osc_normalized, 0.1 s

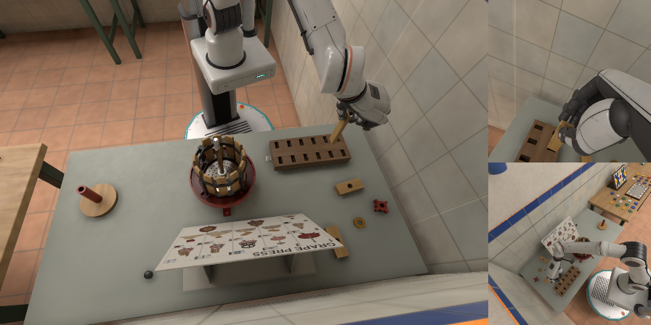R 584 206 261, -23 10 -97, 34 94 1, 6, tips 21 52 176, 33 79 178, 8 79 177, -14 58 81, -31 59 73. Base. Camera 883 -268 806, -44 19 -88, 39 92 0

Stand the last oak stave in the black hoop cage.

[-0.060, -0.128, 0.042, 0.000, -0.001, -0.031, 1.00, 0.000, 0.000, 0.000, 0.000, 0.000, 0.000, 0.000, 0.000, 0.000, 0.000, 0.000, 0.000, 0.000, 0.000, 0.000, 0.000, 0.000, 0.000]
